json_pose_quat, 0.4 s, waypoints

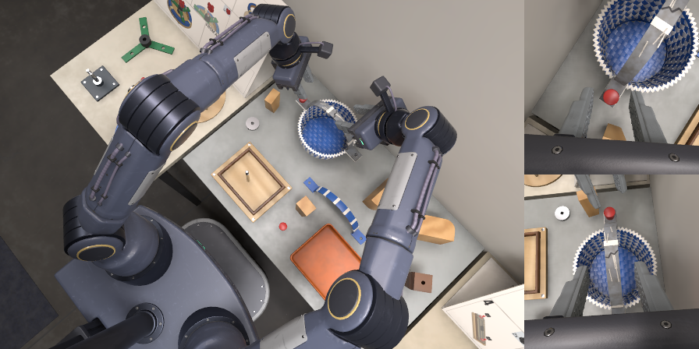R 622 33 1022, 0 57 -82, 100 0 -1, 46. L 622 169 962, 19 -36 -91, -88 -47 0, 36. Base. Camera 280 -59 1805, 14 15 -98, 75 -66 0
{"right": {"position": [0.622, 0.033, 1.022], "rotation": [0.214, -0.675, -0.674, -0.210], "gripper": 0.046}, "left": {"position": [0.622, 0.169, 0.962], "rotation": [0.108, 0.839, -0.503, 0.178], "gripper": 0.036}, "base": [0.000, 0.000, 0.000]}

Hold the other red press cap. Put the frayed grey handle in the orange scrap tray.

{"right": {"position": [0.623, 0.065, 0.976], "rotation": [0.214, -0.675, -0.674, -0.211]}, "left": {"position": [0.621, 0.169, 0.913]}}
